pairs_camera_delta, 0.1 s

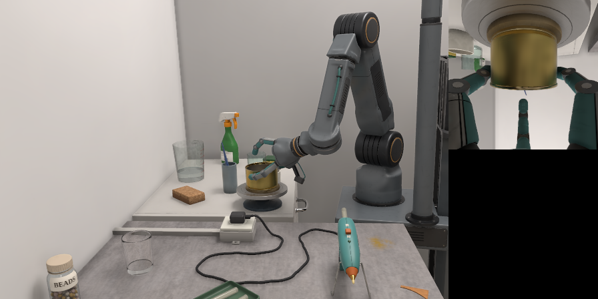R 113 42 1374, -64 31 70, -77 -27 -58, 90, tips 0 -62 147, 52 34 146, -31 18 145. Camera 1269, -6 -97 -24

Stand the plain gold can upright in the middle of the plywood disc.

position x=+0 y=-1 z=+0 rotation rx=-0.1 ry=+0.0 rz=+0.2 grip=-15 thumb thumb_x=+0 thumb_y=+8 thumb_z=+0 index index_x=-9 index_y=-9 index_z=+0 middle middle_x=+0 middle_y=+0 middle_z=+0
